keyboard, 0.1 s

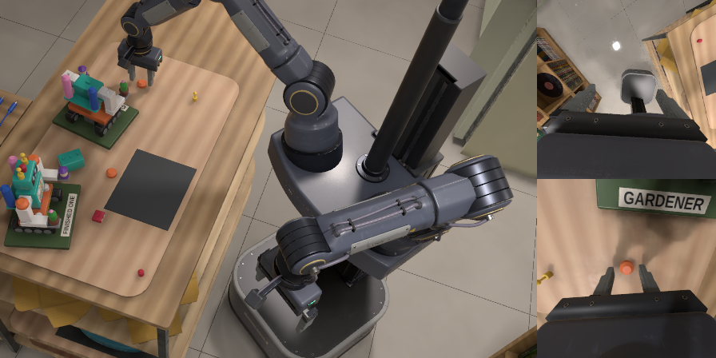R -186 1349 1190, 0 100 0, -96 0 27, 44. L 163 1047 420, 0 100 0, -61 0 79, 110. Base. Camera 2237, 11 83 54, 99 -13 0

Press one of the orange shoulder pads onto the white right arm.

R> f3 s1
